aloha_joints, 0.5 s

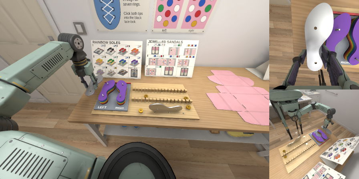R joints -87 108 78 96 71 99 -17, 633 294 122, 0 1 -100, 7 -100 -1, 47. Torso joints 584. Base. Head 3 45. Camera 237 4 496, 71 4 -71, 5 -100 0
[-1.513, 1.886, 1.370, 1.678, 1.242, 1.728, -0.293, 0.39, 0.584, 0.000, 0.000, 0.000, 0.051, 0.785]

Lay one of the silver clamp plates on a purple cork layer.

[-1.468, 1.889, 1.356, 1.816, 1.211, 1.691, -0.403, 0.31, 0.584, 0.000, 0.000, 0.000, 0.050, 0.785]
